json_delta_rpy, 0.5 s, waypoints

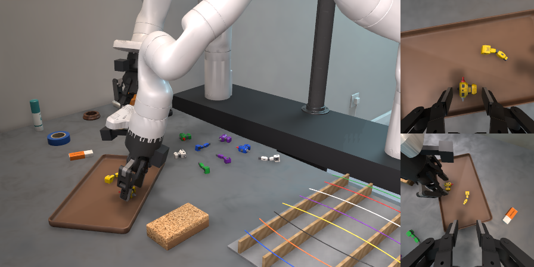R 566 -151 869, 46 17 -87, 34 -94 0, 34. L 669 -22 762, 13 -27 -95, -91 -42 0, 54. Camera 1137 660 1248, -64 -65 -41, -70 71 -1

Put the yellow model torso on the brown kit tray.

{"right": {"position": {"x": -0.1, "y": 0.0, "z": 0.1}, "rotation": {"roll": 0.0, "pitch": 0.0, "yaw": -0.1}}, "left": {"position": {"x": -18.3, "y": 18.6, "z": 63.2}, "rotation": {"roll": 0.0, "pitch": -0.1, "yaw": 0.0}}}
